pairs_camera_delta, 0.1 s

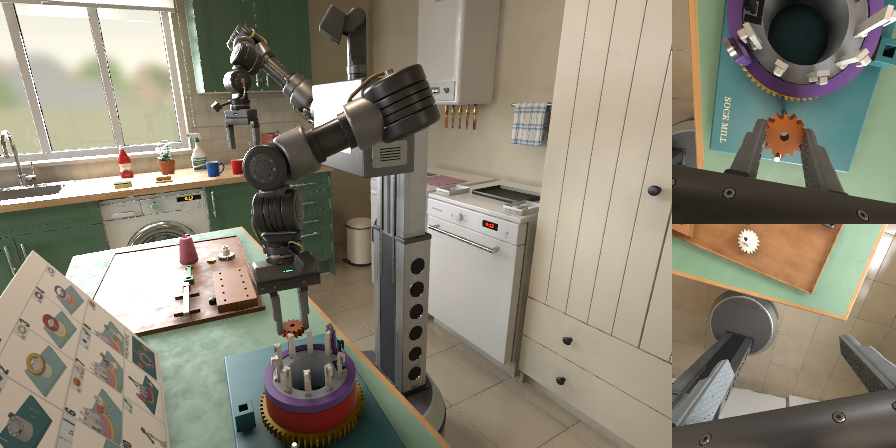R -313 -266 1313, 4 95 30, -82 -14 55, 110. L -79 182 693, 9 98 15, -95 14 -29, 35. Base. Camera 482, -4 -95 -31

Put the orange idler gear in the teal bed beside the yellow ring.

R: position x=-1 y=+0 z=+0 | L: position x=+4 y=+31 z=+3 rotation rx=-0.8 ry=-2.0 rz=-0.5 grip=-35 | base forward=+0 left=+0 turn_left=+0.0
